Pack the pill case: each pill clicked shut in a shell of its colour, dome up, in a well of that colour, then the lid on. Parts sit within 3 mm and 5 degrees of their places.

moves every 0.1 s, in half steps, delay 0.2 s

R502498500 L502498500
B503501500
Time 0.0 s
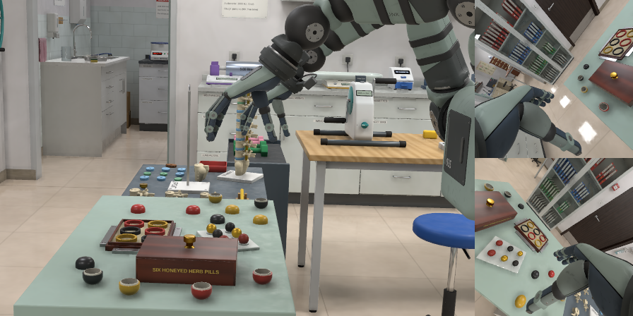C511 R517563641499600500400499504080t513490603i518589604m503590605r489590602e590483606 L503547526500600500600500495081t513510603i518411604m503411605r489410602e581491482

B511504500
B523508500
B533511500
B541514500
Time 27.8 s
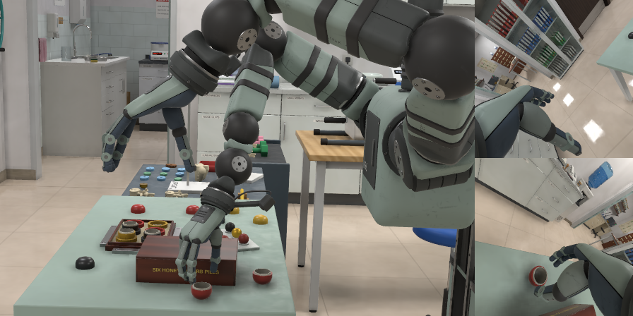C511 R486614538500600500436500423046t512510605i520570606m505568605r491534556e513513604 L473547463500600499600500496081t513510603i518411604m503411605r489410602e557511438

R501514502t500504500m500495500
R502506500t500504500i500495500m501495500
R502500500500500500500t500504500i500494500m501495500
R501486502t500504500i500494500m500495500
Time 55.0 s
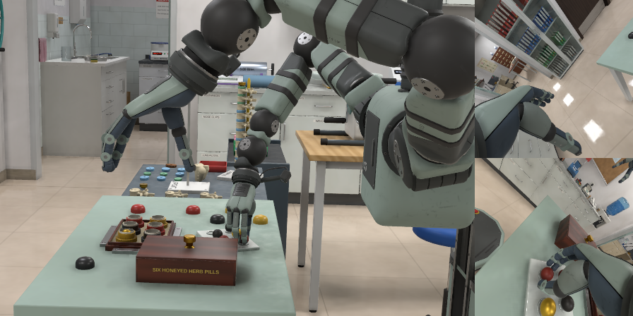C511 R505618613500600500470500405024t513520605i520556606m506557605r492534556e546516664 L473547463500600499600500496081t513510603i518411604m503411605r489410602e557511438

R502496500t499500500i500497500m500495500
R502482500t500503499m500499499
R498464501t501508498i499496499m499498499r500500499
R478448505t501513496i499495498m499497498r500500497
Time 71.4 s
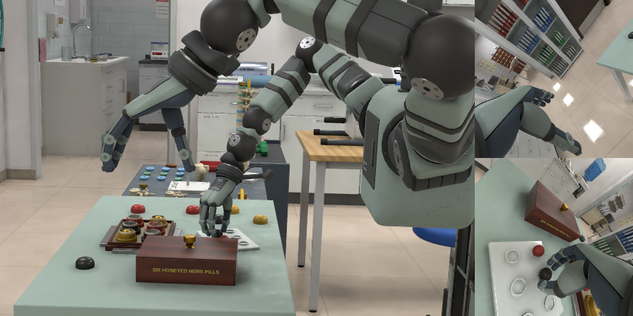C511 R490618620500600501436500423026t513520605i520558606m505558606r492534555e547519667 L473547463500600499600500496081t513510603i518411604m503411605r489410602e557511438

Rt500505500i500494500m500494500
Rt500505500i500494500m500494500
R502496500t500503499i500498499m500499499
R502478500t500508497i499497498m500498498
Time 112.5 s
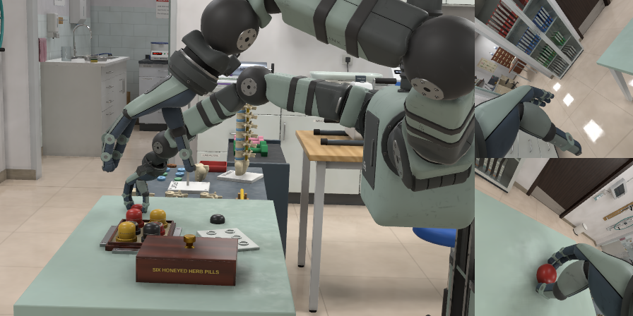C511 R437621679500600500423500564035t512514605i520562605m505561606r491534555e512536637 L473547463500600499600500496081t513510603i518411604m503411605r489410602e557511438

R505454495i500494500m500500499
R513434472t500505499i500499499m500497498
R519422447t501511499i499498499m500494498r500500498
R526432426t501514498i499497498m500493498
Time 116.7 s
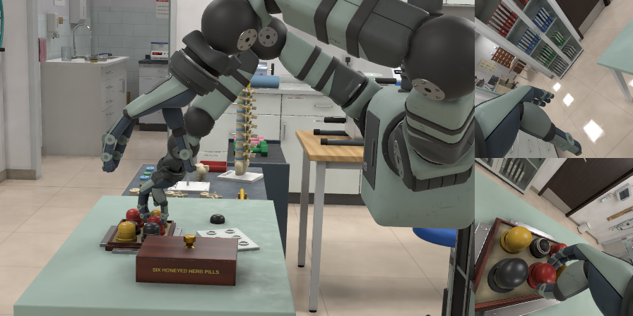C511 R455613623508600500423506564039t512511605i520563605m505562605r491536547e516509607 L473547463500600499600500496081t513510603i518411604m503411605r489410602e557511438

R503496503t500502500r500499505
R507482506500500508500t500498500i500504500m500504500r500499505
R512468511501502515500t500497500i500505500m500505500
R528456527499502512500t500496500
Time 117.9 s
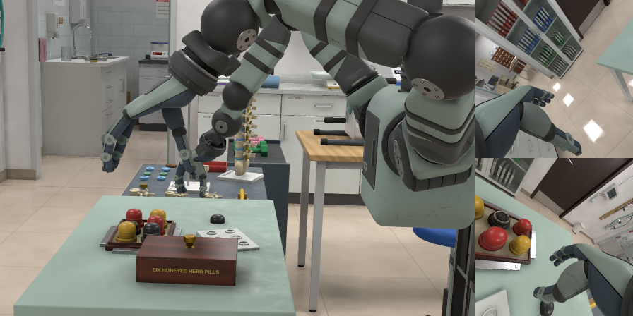C511 R478601648500600500424499564053t512507605i520572605m505572606r491534555e534493626 L473547463500600499600500496081t513510603i518411604m503411605r489410602e557511438

R556532557
R538536540
R518534519
R507522506
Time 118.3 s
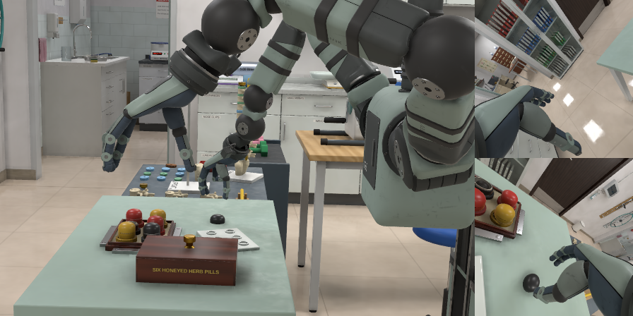C511 R489607660500600500423500564053t512506605i520572605m505572606r491534556e538495639 L473547463500600499600500496081t513510603i518411604m503411605r489410602e557511438

R504506501
hold
hold
hold
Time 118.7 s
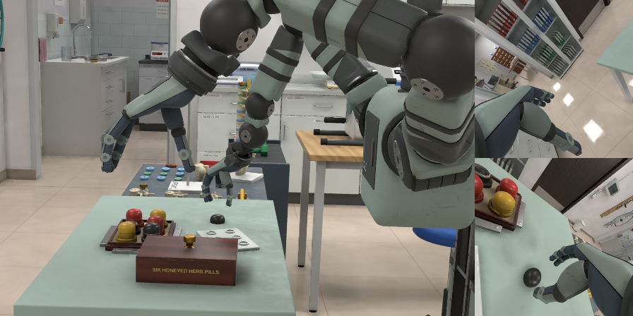C511 R490610661500600500423500564053t512506605i520572605m505572606r491534556e537497640 L473547463500600499600500496081t513510603i518411604m503411605r489410602e557511438

hold
R500500500
hold
R500512502t500504500i500496500m500496500
R498538501t500505500i500495500m500495500
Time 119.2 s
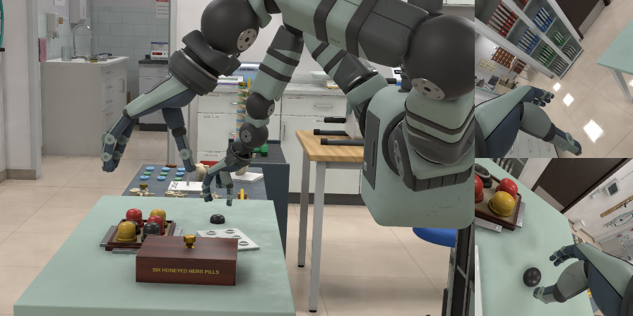C511 R490610661500600500423500564053t512506605i520572605m505572606r491534556e537497640 L473547463500600499600500496081t513510603i518411604m503411605r489410602e557511438

R498550501i500495500m500495500
R498544501t500505500i500495500m500495500
R502530500t500504500i500495500m500495500
R502516500t500504500i500495500m500495500
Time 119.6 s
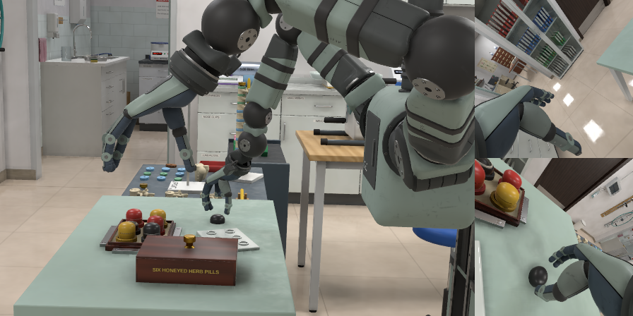C511 R489618661500600500423500564044t512510605i520567605m505567606r491534556e531505642 L473547463500600499600500496081t513510603i518411604m503411605r489410602e557511438

Rt500504500i500495500m500494500
R502500500t500504500i500495500m500494500
R502490500t500499500i500495500m500494500
R502472500t500502500i499499500m500499499
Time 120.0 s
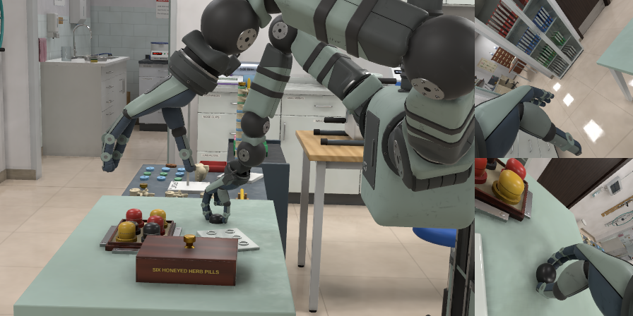C511 R489621661500600500423500564034t512514605i520561605m505561606r491534556e530506643 L473547463500600499600500496081t513510603i518411604m503411605r489410602e557511438

R494450492t501508499i499498500m500498499r500500499
R478434480t501514498i499497499m500497498r500500497
R461430468t501514498
R443442455t501513497i499493498m500493498
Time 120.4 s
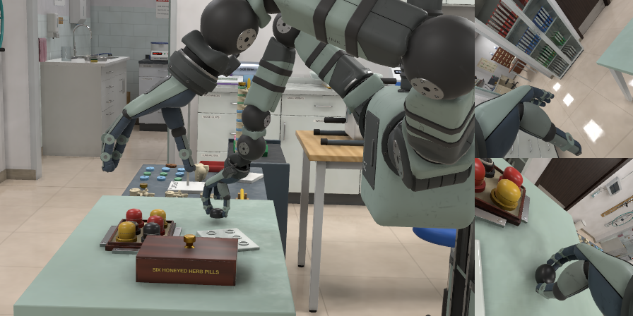C511 R487614660500600500423500564033t513515605i520560606m505560605r491534555e534499639 L473547463500600499600500496081t513510603i518411604m503411605r489410602e557511438

R432458448r500500498
R427470445t500512498r500500498
R425480445r500500498
R425486443502500500500
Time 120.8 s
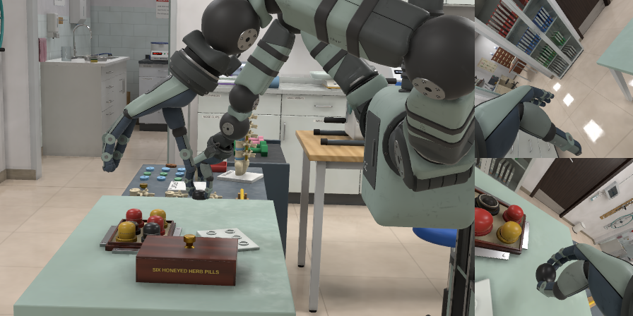C511 R474602650500600500423500564031t513516604i520560605m505559605r491534552e531495626 L473547463500600499600500496081t513510603i518411604m503411605r489410602e557511438

R426490441r500500498
R424494440
R425500443
R425506443r500501498
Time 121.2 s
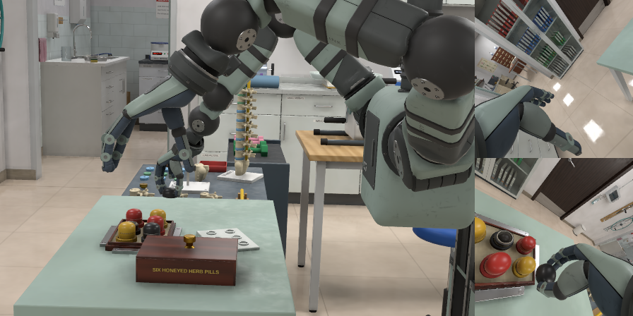C511 R457599636500600500423500564031t512515605i520559605m505559605r491534550e523500615 L473547463500600499600500496081t513510603i518411604m503411605r489410602e557511438

R439514454
R462524470
R483522486
R495510497i500494499r500501499
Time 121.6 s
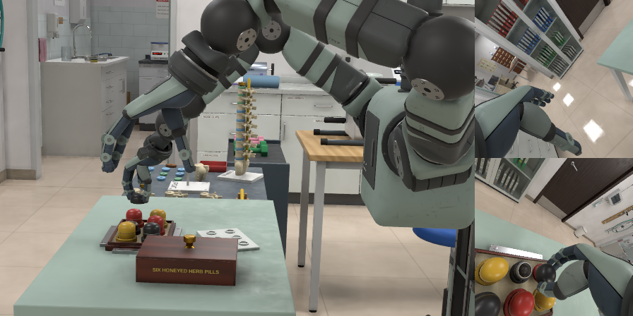C511 R442602624500600500423500564031t512515605i520559605m505559605r491535548e516509608 L473547463500600499600500496081t513510603i518411604m503411605r489410602e557511438

hold
hold
hold
hold
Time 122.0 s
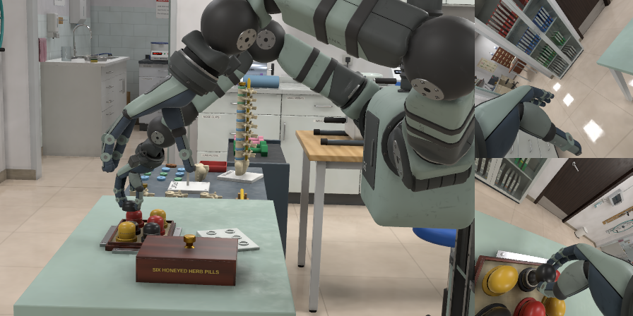C511 R441604623500600500423500564031t512516605i521559605m505559605r491536547e515510607 L473547463500600499600500496081t513510603i518411604m503411605r489410602e557511438

R501526502t501507499i499497499m500497499
R504548501t501500500i499500500m500499500
R504542501t500499500i500501500m500501500
R501522502
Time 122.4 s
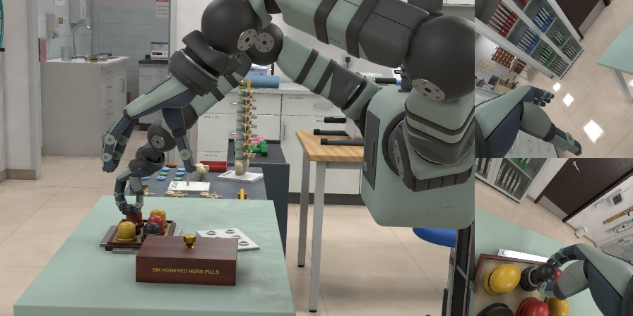C511 R441610623500600500423500564032t512515605i520560605m505560605r491536547e513514607 L473547463500600499600500496081t513510603i518411604m503411605r489410602e557511438

R501510502t499500500i501501500m500501500
R502504500t500499500i500502500m500502500
Rt500495500i500506500m500506500
Ri499506500m500507500r500499504
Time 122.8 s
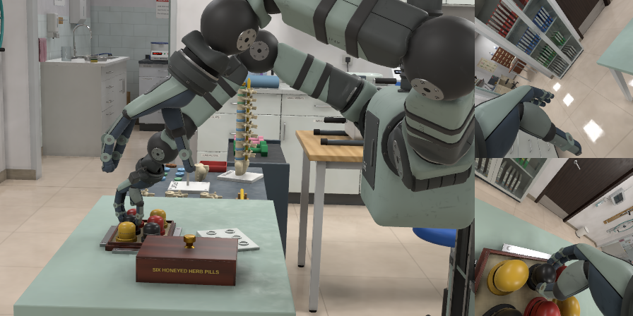C511 R441613623500600500423500564035t512513605i521561605m505561605r491536547e512516607 L473547463500600499600500496081t513510603i518411604m503411605r489410602e557511438

Rt500498500
R503500503m500502500r500500505
R503496503t500504500i500498500m500497500r500499506
R503476503t500507500i500494500m500493500
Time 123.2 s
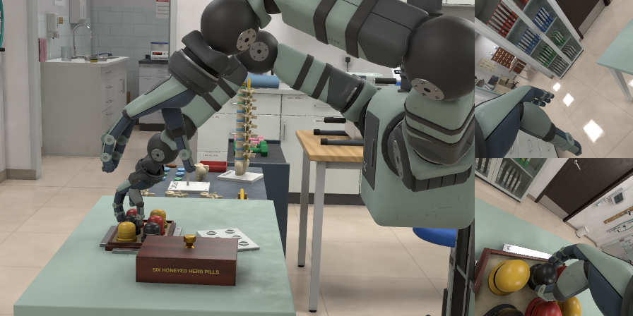C511 R441613623500600500423500564045t512510605i520567605m505568605r491535551e512516607 L473547463500600499600500496081t513510603i518411604m503411605r489410602e557511438

R510456500t500510500i500491500m500491500
R539446501t500511500i500489500m500489500
R564450501t500512500i500489500m500489500
R564474501t500511500i500491500
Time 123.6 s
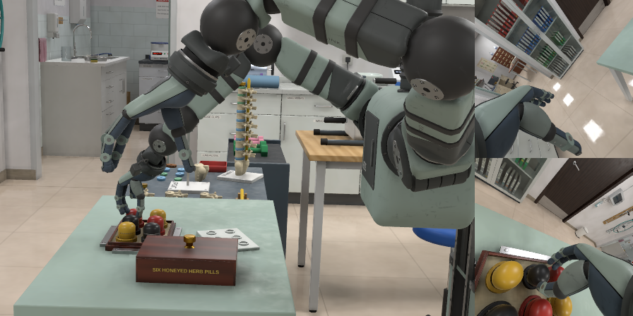C511 R444606623500600500423500564027t512519605i520558605m505559606r491534556e516509607 L473547463500600499600500496081t513510603i518411604m503411605r489410602e557511438

R551500502t500504500m500494500
R529508501t500504500i500496500m500496500
R510504500t501504499i499498499m500497499
Rt501509497i499496499m500496498r500500498
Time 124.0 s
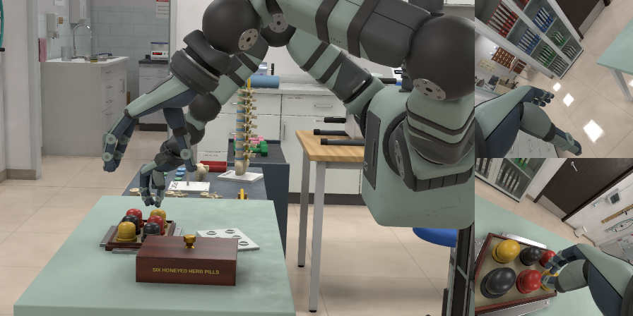C511 R455603623500600500423500564009t512528605i520550605m505550606r491534556e521502608 L473547463500600499600500496081t513510603i518411604m503411605r489410602e557511438

Rt500502500i500499500m500499500r501500500
hold
Rr500500501
R501502502t500497500i500502500m500502500
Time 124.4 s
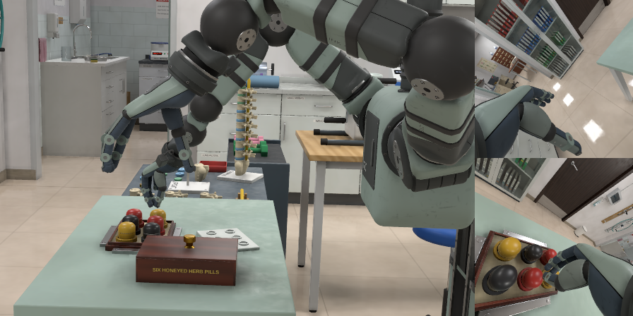C511 R455603623500600500423500564003t513532604i520547605m505548605r492534555e521502608 L473547463500600499600500496081t513510603i518411604m503411605r489410602e557511438

R502516500i500502500m500502500
R502530499t500498500i500502500
R504534499
R504534499
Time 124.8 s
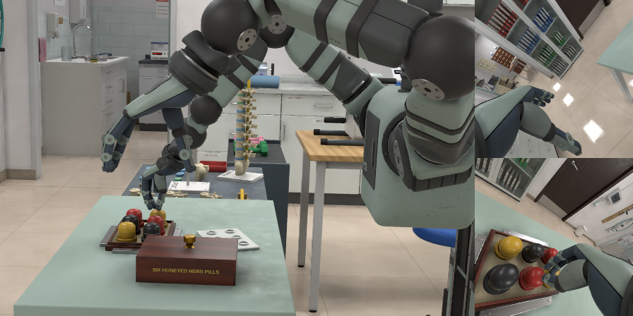C511 R455607623500600500423500564007t513529604i520549605m505549605r492534556e519504608 L473547463500600499600500496081t513510603i518411604m503411605r489410602e557511438

R506530499
R509538498m500502501
R506538499m501502502
R506530499m501502502
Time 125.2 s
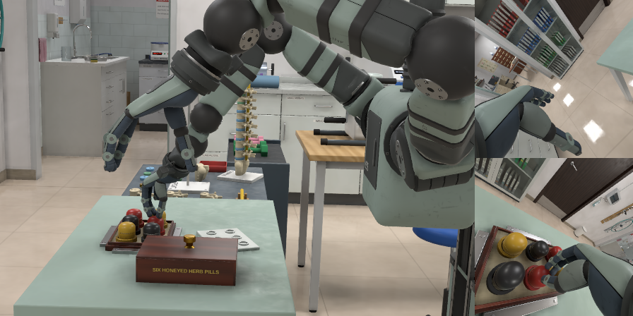C511 R455609622498600501423498564008t512528605i520550605m505549604r492534556e517507608 L474547463499600500600501496081t513510603i518411604m503411605r489410602e557511438

R504504501m501502502
R503476497499500496500
R500470467m500502502
R502478435m499500500
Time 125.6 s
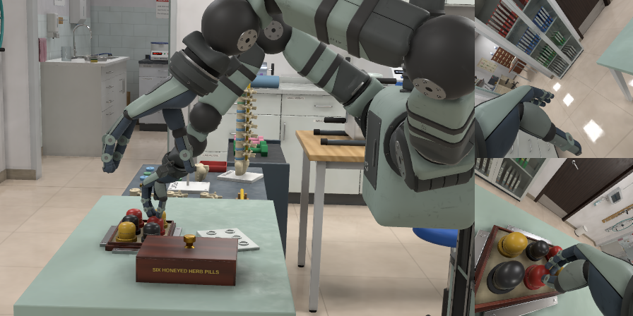C511 R455608622501600500423501564009t513529605i520550605m506551606r492534556e519505608 L472548463500600499600500496081t513510603i518411604m503411605r489410602e557511438

R504498435
R501514455m500499499
R501528480
R501534494
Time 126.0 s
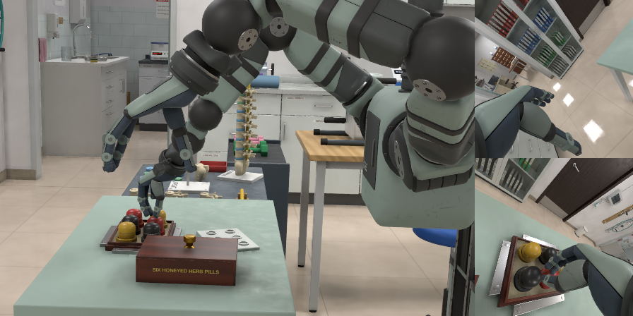C511 R455607609500600500423500564009t513529605i520550605m505551606r492534556e519505600 L473547462499600500600501496081t513510603i518411604m503411605r489410602e557511438

R504530501
R508538500
hold
R506530501t501502500
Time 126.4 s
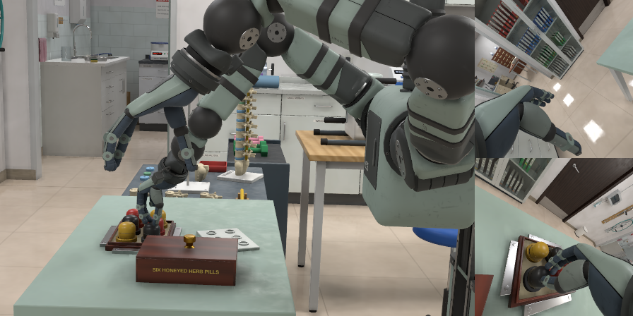C511 R454609608498600500423498564010t512527605i520550605m505550604r492534556e517508599 L474547463499600500600501496081t513510603i518411604m503411605r489410602e557511438

R503504503m500499502
R497476505
R466468504t501501500
R440478502m500500499
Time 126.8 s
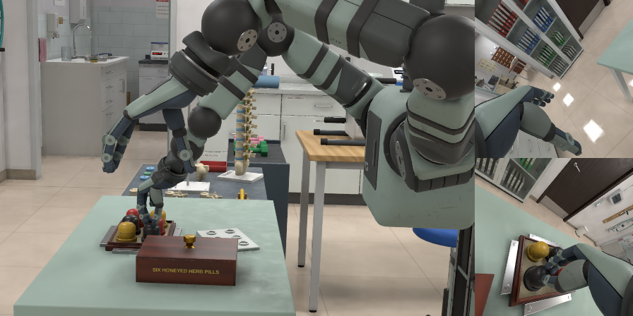C511 R454608609501600500423501564009t512529605i520550605m505551606r492534556e518506599 L472548463500600499600500496081t513510603i518411604m503411605r489410602e557511438

R442500500t500499500m500500499
R456518502
R477528503
R498532501
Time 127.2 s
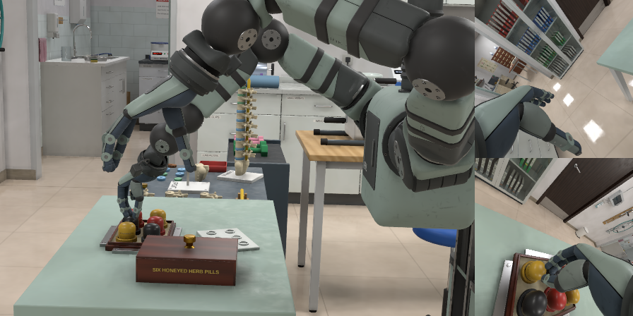C511 R442607609501600500423500564009t513529605i520550605m505550605r492534556e514513598 L473547463500600500600500496081t513510603i518411604m503411605r489410602e557511438

R506532499
R511542498
R508542500t501501500
R506536501t501501500
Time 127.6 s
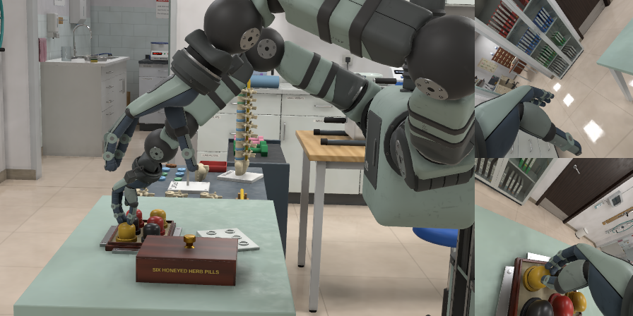C511 R441609609498600500423498564009t512528604i520550605m505551605r492534556e513515598 L474547463499600500600501496081t513510603i518411604m503411605r489410602e557511438

R503506503
R502476511m500499501
R501470539
R506476567
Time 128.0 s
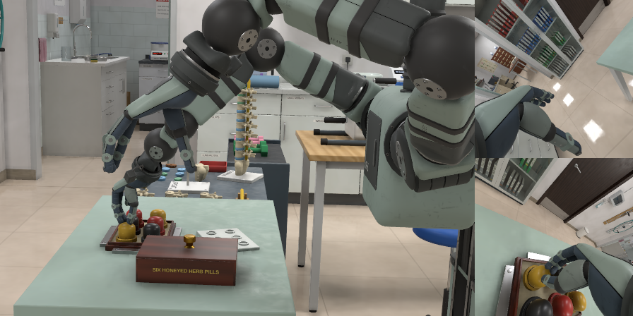C511 R440608609501600500423501564009t513529604i520550605m505551605r492534556e513514599 L472548463500600499600500496081t513510603i518411604m503411605r489410602e557511438

R509498566t500499500
R505514548
R502530525
R502536507
